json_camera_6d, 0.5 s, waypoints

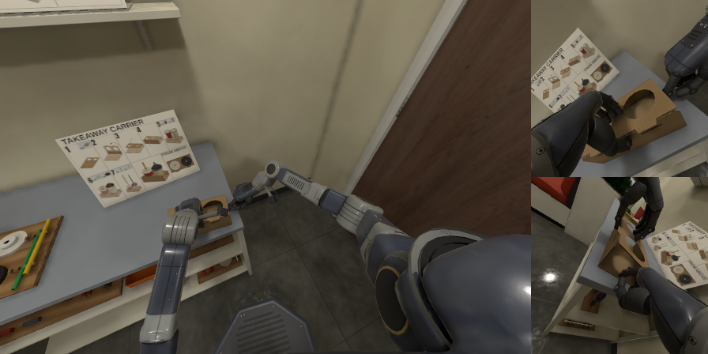R -100 131 764, -16 68 72, -97 3 -24, 0, tips 33 78 95, 29 110 122, 6 40 64, -10 37 59, -22 37 55. L -238 147 646, -6 56 83, 38 78 -50, 48, tips 15 -15 124, 21 -77 125, 4 -80 124, -12 -72 122, -27 -75 109. Base. Camera 657, 0 -66 -75
{"right": {"position": [-0.100, 0.131, 0.764], "rotation": [0.179, 0.737, -0.651, -0.971, 0.027, -0.237], "gripper": 0.000, "thumb": [0.033, 0.078, 0.095], "index": [0.029, 0.110, 0.122], "middle": [0.006, 0.040, 0.064], "ring": [-0.010, 0.037, 0.059], "little": [-0.022, 0.037, 0.055]}, "left": {"position": [-0.238, 0.147, 0.646], "rotation": [0.925, -0.281, 0.256, 0.376, 0.780, -0.501], "gripper": 0.048, "thumb": [0.015, -0.015, 0.124], "index": [0.021, -0.077, 0.125], "middle": [0.004, -0.080, 0.124], "ring": [-0.012, -0.072, 0.122], "little": [-0.027, -0.075, 0.109]}, "base": [0.000, 0.000, 0.000]}

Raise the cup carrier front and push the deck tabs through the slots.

{"right": {"position": [-0.098, 0.139, 0.771], "rotation": [0.196, 0.735, -0.649, -0.974, 0.068, -0.217], "gripper": 0.000, "thumb": [0.033, 0.078, 0.095], "index": [0.030, 0.095, 0.126], "middle": [0.006, 0.040, 0.064], "ring": [-0.010, 0.038, 0.059], "little": [-0.022, 0.037, 0.055]}, "left": {"position": [-0.238, 0.157, 0.656], "rotation": [0.925, -0.277, 0.261, 0.377, 0.750, -0.543], "gripper": 0.032, "thumb": [0.017, -0.041, 0.118], "index": [0.021, -0.064, 0.123], "middle": [0.004, -0.071, 0.124], "ring": [-0.012, -0.072, 0.122], "little": [-0.027, -0.074, 0.109]}, "base": [0.000, 0.000, 0.000]}
